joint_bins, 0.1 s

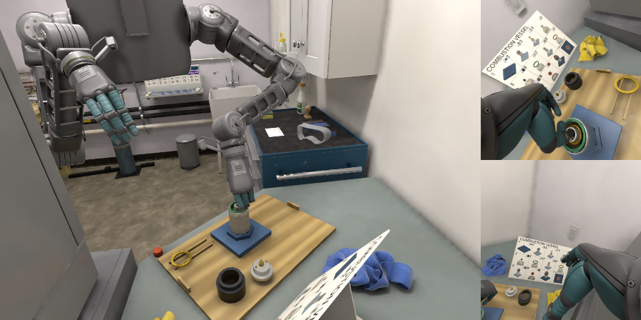R joints 15 7 -18 136 11 -100 31, 467 -90 433, 12 31 -94, 99 3 14, 96, tips 15 -12 123, 21 106 124, 4 106 125, -13 107 122. L joints 41 45 -78 110 25 -68 59, 444 144 148, -16 11 -98, -97 19 18, 4, tips 18 -33 106, 18 -61 108, 7 -44 74, -10 -40 66. Torso joints 599. Base. Camera 1035 -87 589, -84 34 -43, 41 91 -7

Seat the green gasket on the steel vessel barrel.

128 128 128 128 128 128 128 255 128 128 128 128 128 128 128 128 128 128 128 128 128 129 128 129 128 130 128 13 128 128 128 128 128 128 128 128 128 128 128 128 128 128 128 128
